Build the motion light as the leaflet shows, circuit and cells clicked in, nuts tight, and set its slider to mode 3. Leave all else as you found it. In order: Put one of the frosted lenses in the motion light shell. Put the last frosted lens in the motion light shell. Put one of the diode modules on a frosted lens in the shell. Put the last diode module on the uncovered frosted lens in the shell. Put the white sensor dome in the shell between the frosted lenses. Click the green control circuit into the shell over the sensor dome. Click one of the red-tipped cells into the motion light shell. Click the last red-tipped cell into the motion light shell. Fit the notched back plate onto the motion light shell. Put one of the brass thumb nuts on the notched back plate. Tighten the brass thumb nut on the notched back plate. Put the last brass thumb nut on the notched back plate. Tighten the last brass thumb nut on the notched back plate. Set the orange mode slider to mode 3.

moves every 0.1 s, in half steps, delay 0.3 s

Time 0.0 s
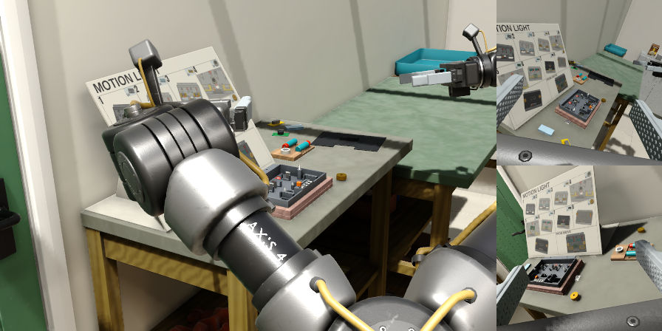C521 R580579568401510501503519598110e696612564 L485556443513507599599495487110e523579339

hold
B504500500
B515500500
B529500500
B543500501
B552500501
B559500501
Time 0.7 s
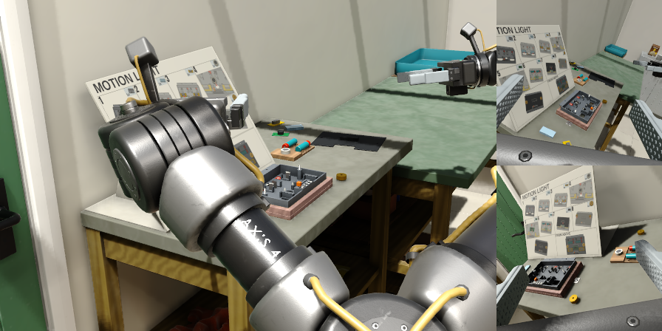C521 R577579569400509501502518598110e694612565 L483555444513507599599495487110e521579340

B560500501
B558500501
B551500501
B542500501
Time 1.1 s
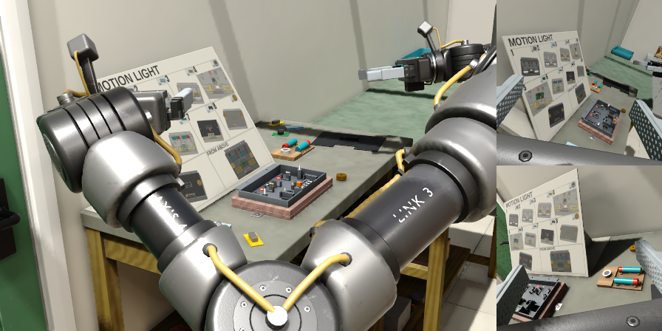C521 R560580581401510500502519598110e677612578 L466556456513507599599495487110e504579352

B529500501
B515500500
hold
hold
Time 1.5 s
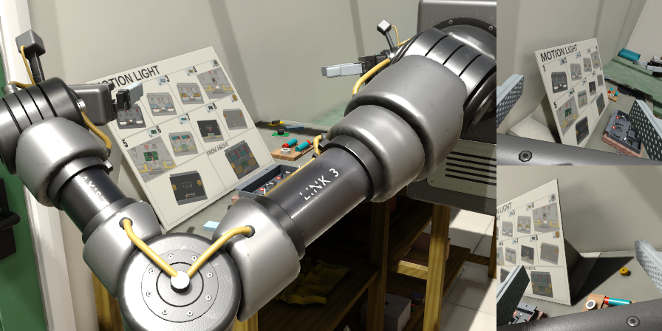C521 R540580595401510500502519598110e658612590 L445557470513507599599495488110e486579365

hold
hold
hold
hold
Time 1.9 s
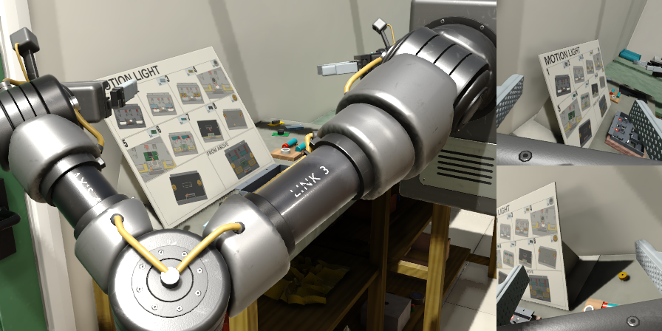C521 R539579596400510500502519598110e655612593 L445556471513507599599495487110e483579367

hold
hold
hold
hold
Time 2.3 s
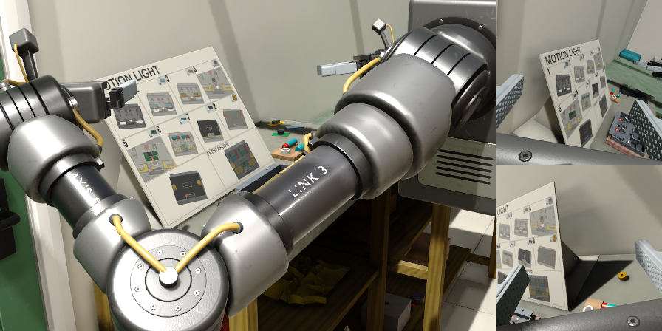C521 R538579596401510500502519598110e655612593 L444556471513507599599495488110e483579367

Le503486489
Le507462473
Le510450466
Le509448469
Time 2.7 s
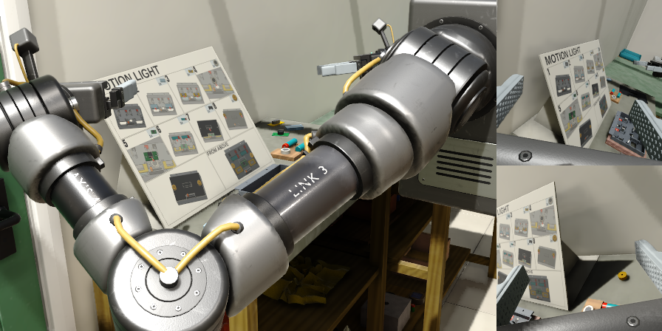C521 R538580596401510500502519598110e655612593 L444556471513507599599495488110e483579367

Le507446473
Le505450478
Le506456483
Le503458486
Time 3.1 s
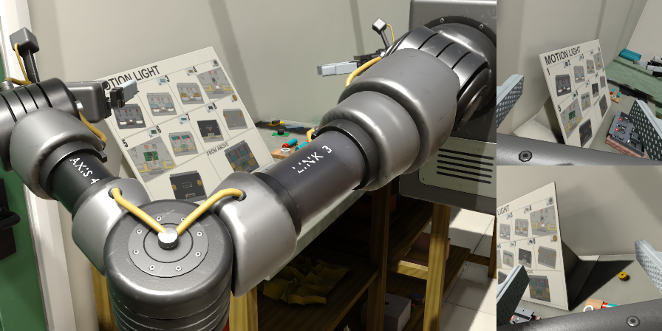C521 R539579596400510500502519598110e655612592 L444556471513507599599495488110e484570361

Le503460489
Le500466493
hold
Le502482496
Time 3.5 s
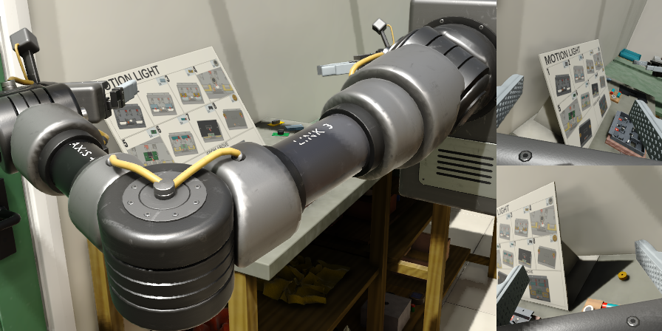C521 R539580596400510500502519598110e655612592 L444556471513507599599495487110e485560357

Le500476496
hold
Le498484497
hold
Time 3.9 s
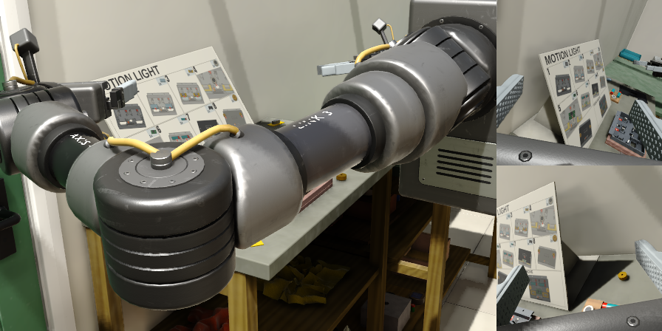C521 R538579596401510500502519598110e655612593 L444556471513507599599495488110e486555356

hold
Re500500500 Le500490500
hold
Re500502500 Le500486500
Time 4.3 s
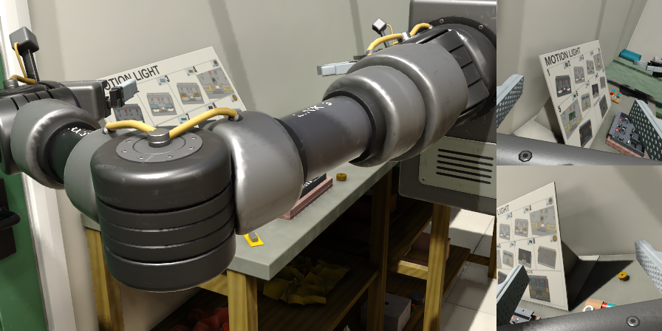C521 R538579596400510500502519598110e655612593 L444556471513507599599495488110e486551356

hold
hold
Re500500500 Le500490500
hold
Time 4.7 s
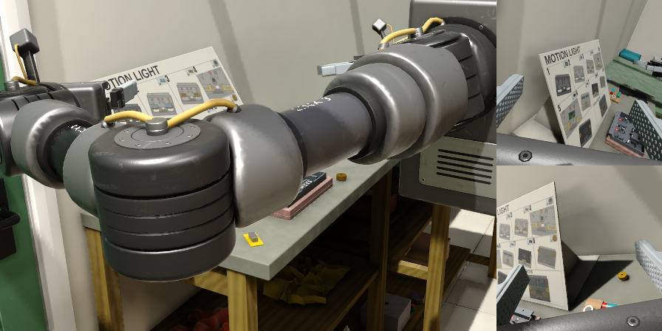C521 R539580596400510500502519598110e655612593 L444556471513507599599495487110e486549356

hold
Re500500500 Le500490500
hold
Re500500500 Le500486500
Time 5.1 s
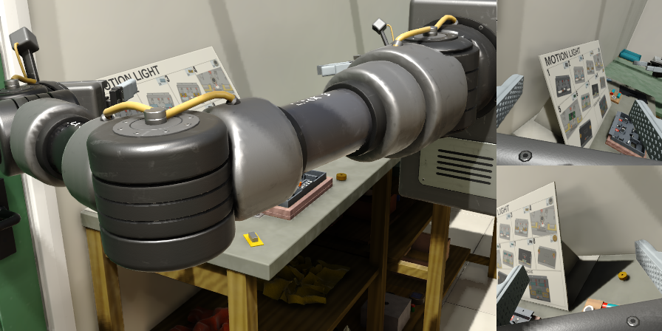C521 R538579596400510500502519598110e655612593 L444556471513507599599495488110e486547356

L500502500500500500460
L506508506494494501460
L514526512485486502460
L525542522475474501460
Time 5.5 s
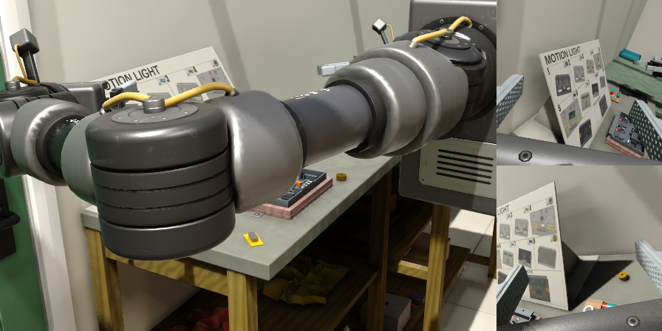C521 R538579596400510500502519598110e655612593 L444556471513507599599495488110e486546356

L536560529464464498460
L543574533456458496460
Re500500500 L546580533453454496471e473470528
L545582532451452492500
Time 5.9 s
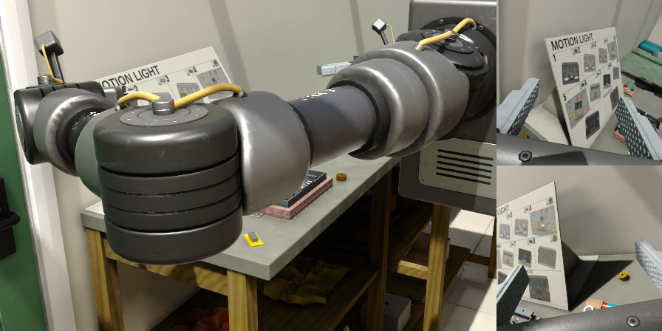C521 R538579596401510500502519598110e655612593 L448563474500520598600495502073e487545354

L545578529452452487500
L540566525461458486500
L527546518473470490500
L524534516480478491500e460414615
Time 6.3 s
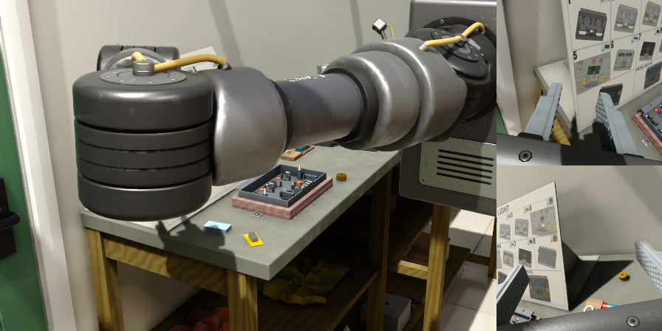C521 R539579596400510500502519598110e655612593 L458579481472551581593496535037e482540360

L525532515482480490500e481374631
L524534513481478488500e508334661
L526540512479472485500e528342693
L533548515474468480500e529396704
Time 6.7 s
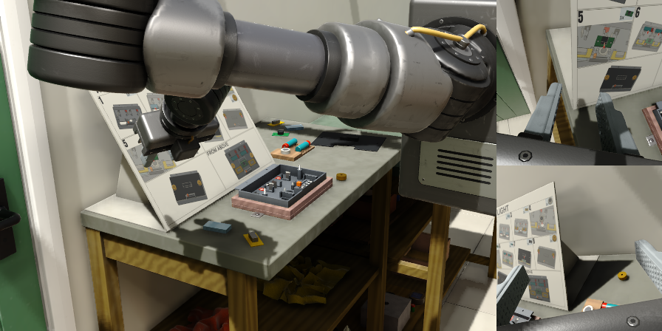C521 R538579596401510500502519598110e655613593 L464589485461568563584497555037e469523384

L542556519471464475500e522458692
L550566521471458471500e515502673
L554568524473456467500e503536636
L551560523477460469500e489554591
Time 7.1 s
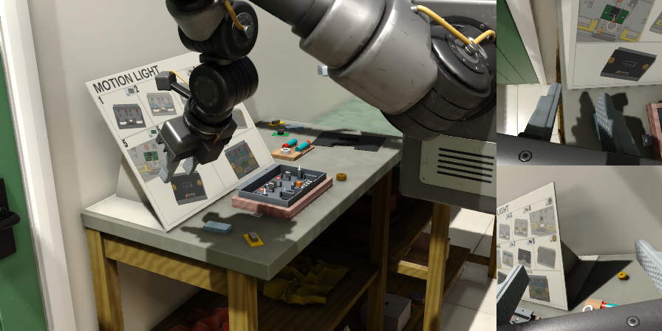C521 R539580596400510500502519598110e655612592 L471598488460581543571498570037e472495420

L542546519482468474500e483558552
L531532512489478481500e484546528
L520520507495486487500e489530513
Le495514503
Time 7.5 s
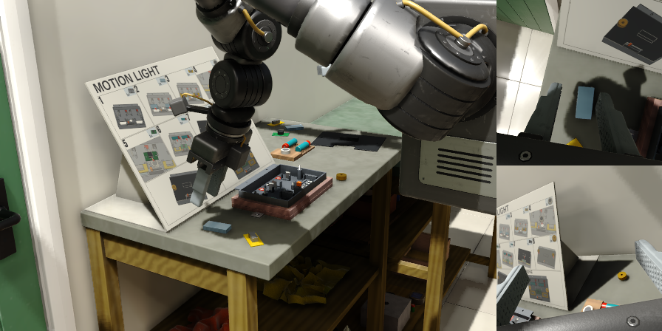C521 R539580596401510500502519598110e655612592 L481611493470594516547500588037e473500449

L503502501
hold
hold
L498516501e489524502
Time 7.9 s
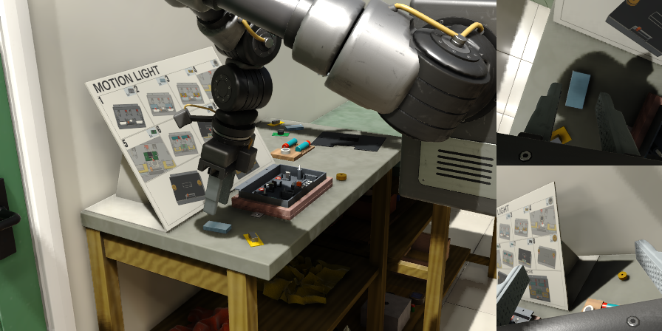C521 R538580596401510500502519598110e655613593 L484615494476597510540500592037e471507453

L497532502500502500500e478548502
L497536502e478552502
L497532499e486538504
L502526499e496522509
L502520499501500502482
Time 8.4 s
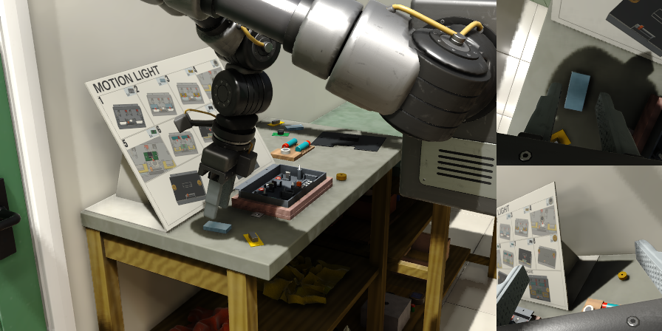C521 R539579596400510500502519598110e655612592 L484618495477597510540500592037e469512453

L500512500
L500504500
hold
hold
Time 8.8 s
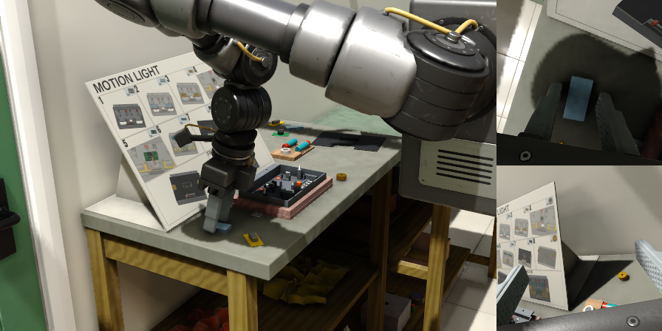C521 R539580596400510500502519598110e655613593 L484624495476597510540500591037e467518455

hold
L500496500500500500496
L500480500
L501460502
L511444507500506500500
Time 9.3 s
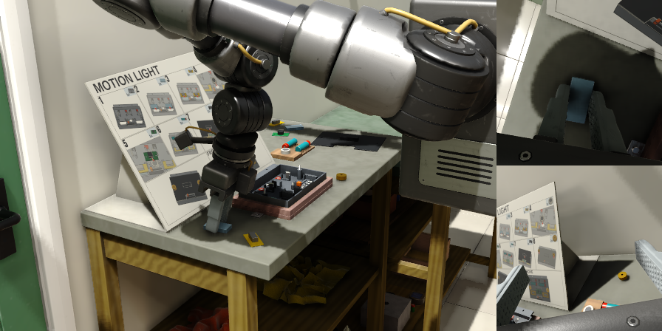C521 R539579596400510500502519598110e655613593 L484624495476597511540500591021e467518455

L521442515500514500500
L525458518500534500500
L526482520499554498500
L527494521499564498500e495502487
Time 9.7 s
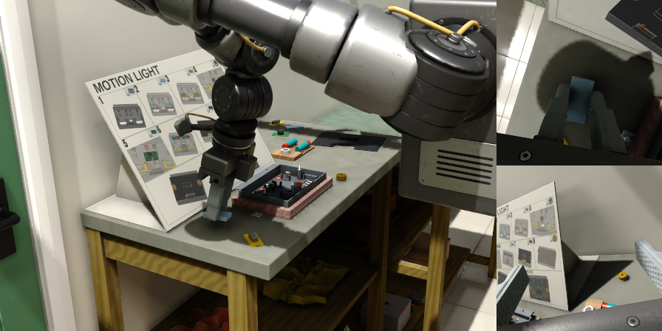C521 R538580596400510500502519598110e655613593 L484619495476596511541500591021e468512453

L532498525500566500500e494506494
L538500528500566500500e495510499
L543500528500568500500e493514500
L541500529502568499500e496512500
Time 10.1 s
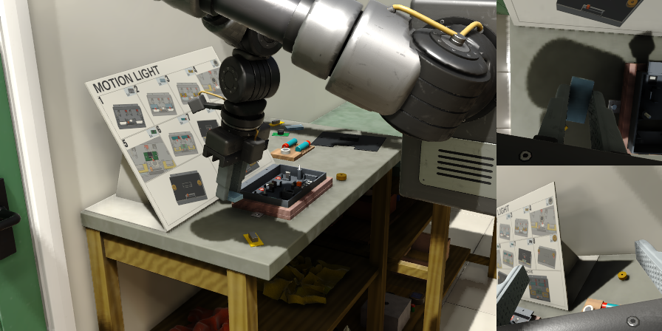C521 R539579596400510500502519598110e655612593 L490611499481597518570500572021e469509451

L541500529502566499500e495514503
L542500526500566500500e495516508
L542500526500568500500e497514511
L542500526500566500500
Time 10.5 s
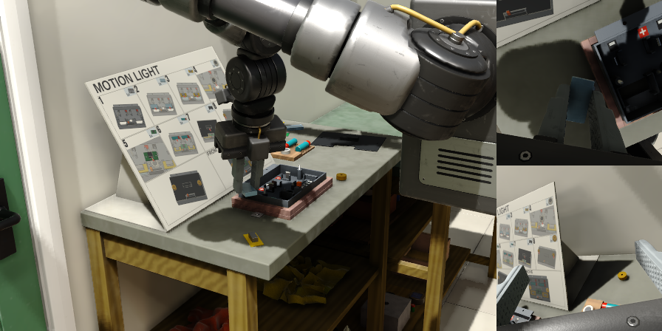C521 R539579596400510500502519598110e655612592 L497611505490597524593501537021e468511451

L540500525500564500500
L536500521500558500500
L529500517502550499500
L519504512502534499500
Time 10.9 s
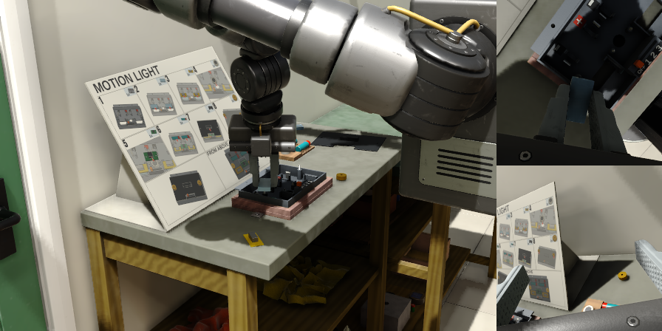C521 R539579596401510500502519598110e655612592 L506611510503597526599500489021e468514454

L510510505500518500500
L504510502
L503508501
hold
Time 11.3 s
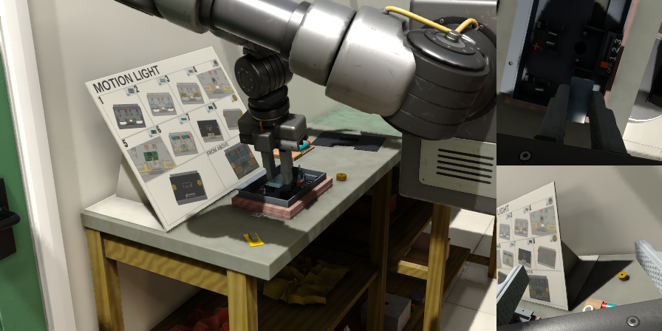C521 R539580596400510500502519598110e655612592 L513612515513596523587500450021e468516457

hold
hold
L498502501500502500500
L498506501
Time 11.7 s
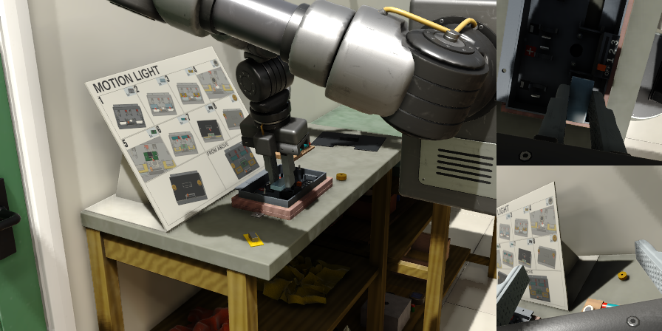C521 R539579596400510500502519598110e655612592 L514613515513597522585500448021e468517459

L500510500
L500512500
L500512500
L500512500
L500514500e500506504
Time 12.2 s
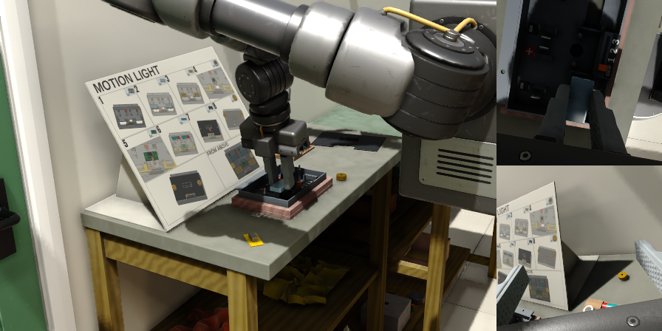C521 R539580596400510500502519598110e655612592 L514614515514597522585500447021e468518459

L500516500e501506506
L500516500
L500516500
L500514500
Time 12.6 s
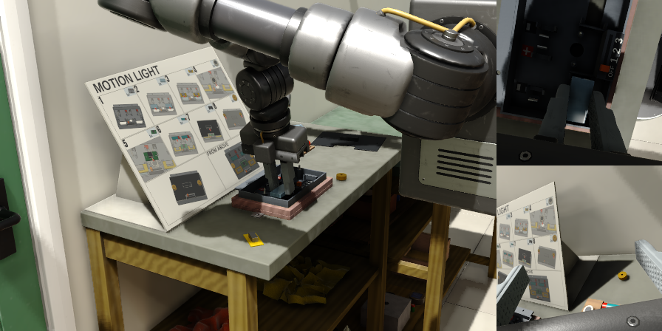C521 R539580596400510500502519598110e655613592 L514617515513597522585500447021e468520460

L500512500
L500508500
hold
hold
